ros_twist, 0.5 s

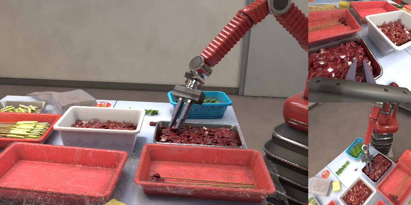R 730 -244 57, 63 14 -76, 21 -98 0, 21. Camera 1655 701 613, -62 -72 -33, -76 65 2

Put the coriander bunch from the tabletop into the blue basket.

twist: {linear: {x: 0.000, y: 0.000, z: 0.000}, angular: {x: 0.00, y: 0.00, z: 0.00}}
gripper: {position: 0.045}
